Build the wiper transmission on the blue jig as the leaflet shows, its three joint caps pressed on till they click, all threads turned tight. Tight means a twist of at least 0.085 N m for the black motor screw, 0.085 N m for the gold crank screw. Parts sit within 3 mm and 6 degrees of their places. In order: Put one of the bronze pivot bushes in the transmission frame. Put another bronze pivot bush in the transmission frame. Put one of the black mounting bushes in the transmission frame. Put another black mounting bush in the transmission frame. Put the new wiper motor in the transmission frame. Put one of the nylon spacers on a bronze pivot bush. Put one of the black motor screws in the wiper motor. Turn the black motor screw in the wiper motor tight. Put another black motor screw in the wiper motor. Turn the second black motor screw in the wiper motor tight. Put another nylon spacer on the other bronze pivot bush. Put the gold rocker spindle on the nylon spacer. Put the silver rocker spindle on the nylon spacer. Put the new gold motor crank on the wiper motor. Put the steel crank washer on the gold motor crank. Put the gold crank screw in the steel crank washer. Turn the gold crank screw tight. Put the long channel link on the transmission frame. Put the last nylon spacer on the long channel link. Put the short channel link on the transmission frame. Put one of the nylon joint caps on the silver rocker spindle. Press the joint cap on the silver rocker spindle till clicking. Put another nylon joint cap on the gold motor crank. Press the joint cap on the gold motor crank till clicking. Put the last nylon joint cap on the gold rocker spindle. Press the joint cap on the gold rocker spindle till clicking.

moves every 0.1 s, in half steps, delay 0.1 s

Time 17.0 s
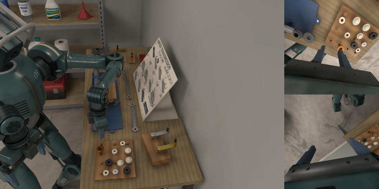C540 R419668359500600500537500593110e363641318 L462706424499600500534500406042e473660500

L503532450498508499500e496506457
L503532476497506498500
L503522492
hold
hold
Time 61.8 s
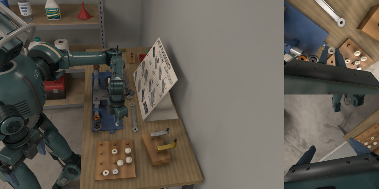C540 R419668360500600500537500593110e363642318 L479711450500600500555500416022e469665524

L463486602502494501500
L463488604502494501500
L463490604501494503500
L462490603501494503500
L462492603502494501500
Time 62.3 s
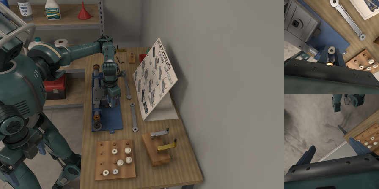C540 R419668359500600500537500593110e363642318 L469707478500600500560500420022e454662551

L464492603502496501500
L464492603502496501500
L463492602500494500500
L463494602500494500500
L463496602499494502500e368492534
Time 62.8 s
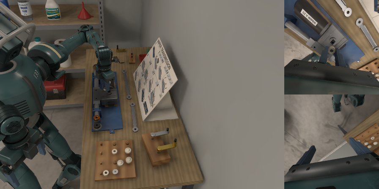C540 R419668359500600500537500593110e363642318 L459704506500600500564500423022e424657572

L465496601499494502500e366496523
L465496601500494500500e370492509
L464496603502494501500e382494497
L464498603502492501500e391502489
L464500603502492501500
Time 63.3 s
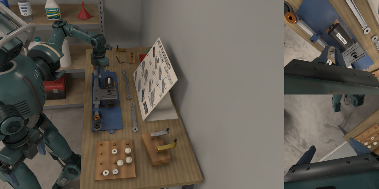C540 R418668359500600500537500593110e363642318 L449703534499600500568501427022e388655577

L464502603501494498500
L467506599501494498500
L469512591500492500500
L473520577502492501500e463506484
L483528550502494501500e478510491
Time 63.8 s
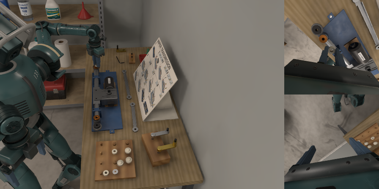C540 R418668359500600500537500593110e363642318 L439704562499600500573500432022e365655571

L492532524500496500500
L500520507
L502506501
hold
hold
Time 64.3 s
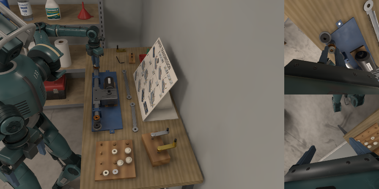C540 R419668359500600500537500593110e363642318 L437710569499600500575501434022e362656570

L499506497
L499512497503498499500
L498512499
L498510499500500500500
L500506500
L500504500500500500511
